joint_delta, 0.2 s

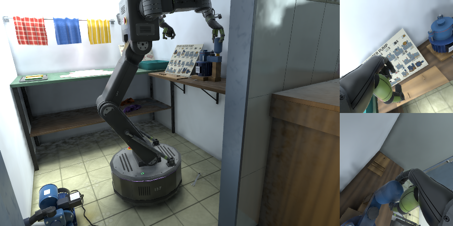R joints 97 -7 -98 49 76 -115 134, 559 -30 1042, -1 0 -100, 10 -99 0, 48, tips 11 16 124, 24 80 125, 6 77 125, -10 43 56, -22 41 51. L joints 56 98 -46 143 69 -73 60, 345 339 1065, 0 0 -100, -99 -15 0, 20, tips 17 -23 106, 17 -71 107, 6 -44 74, -9 -40 66, -22 -39 60. Torso joints 457. Base. Camera -316 -1296 1027, 35 88 -32, 93 -38 -3

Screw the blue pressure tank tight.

R505445456379557488540485t510510499i498492499m499494499r500500500l500501500 L498496499497497499500499t500500500m500500500r500500500l500500500 B500500500
